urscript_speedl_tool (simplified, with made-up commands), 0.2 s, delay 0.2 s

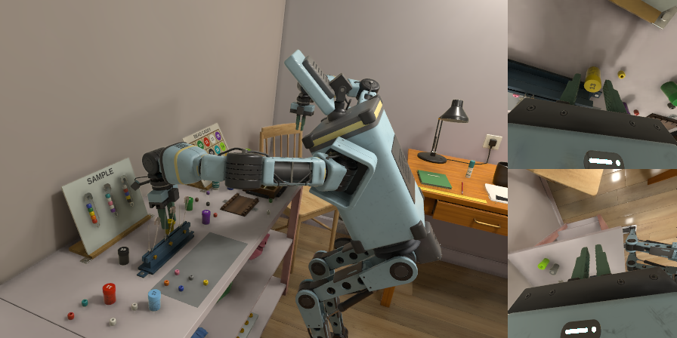R 273 494 1801, 0 100 1, 92 1 -39, 13. L -223 634 1047, 17 98 -5, 26 1 97, 42. Base. Camera 677, 3 38 93, 100 -8 0

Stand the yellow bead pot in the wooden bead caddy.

right: speedl(in_tool([0.000, 0.000, 0.000, 0.00, 0.00, 0.00]), a=5)
right: rq_move(225)
left: speedl(in_tool([0.000, 0.000, 0.000, 0.00, 0.00, 0.00]), a=5)
left: rq_move(196)
set_base([0.000, 0.000, 0.00])
